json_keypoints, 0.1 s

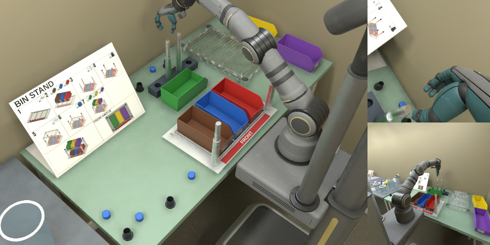R 671 -17 276, 0 1 -100, 97 26 0, 35, tips 13 15 105, 17 63 105, 3 63 105. Base. Camera -201 884 1146, 44 -51 -74, -75 -66 1
{"arm": {"points": [670.9, -18.0, 395.5, 644.6, -24.4, 275.4, 697.6, -10.3, 275.6], "thumb": [12.6, 15.4, 104.5], "index": [17.3, 62.6, 105.1], "middle": [3.2, 63.1, 105.3]}, "base": [0.0, 0.0, 0.000]}

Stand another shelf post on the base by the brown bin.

{"arm": {"points": [670.6, -19.2, 386.6, 644.1, -25.6, 266.5, 697.3, -11.5, 266.7], "thumb": [12.5, 15.7, 104.5], "index": [17.1, 62.4, 105.1], "middle": [3.3, 62.6, 105.4]}, "base": [0.0, 0.2, 0.000]}
